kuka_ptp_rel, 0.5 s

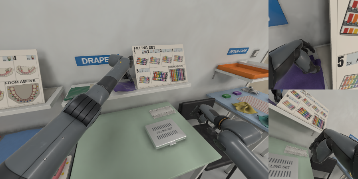R joints -12 49 6 128 31 -37 32, 567 -344 1040, 56 20 -80, 82 -3 57, 0, tips 24 43 81, 23 47 124, 6 44 75, -13 40 67. L joints 88 9 -22 25 35 -63 57, 839 33 1145, 11 -51 -86, -93 -36 9, 35, tips 17 -12 123, 27 -82 124, 6 -44 75, -13 -40 67. Torso joints 672. Base. Head 0 30. Camera 141 0 1453, 87 0 -50, 0 -100 0

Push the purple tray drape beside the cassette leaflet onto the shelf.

R: PTP_REL {A1 -0.08, A2 0.02, A3 0.07, A4 0.02, A5 0.07, A6 0.06, A7 -0.03}
L: PTP_REL {A1 -8.71, A2 3.05, A3 1.54, A4 18.90, A5 -5.37, A6 -5.51, A7 -1.53}
L: GRIP(38.5)
L: SET_thumb({thumb_x -0.1, thumb_y 3.3, thumb_z 0.0})
L: SET_index({index_x 0.0, index_y -1.9, index_z 0.0})
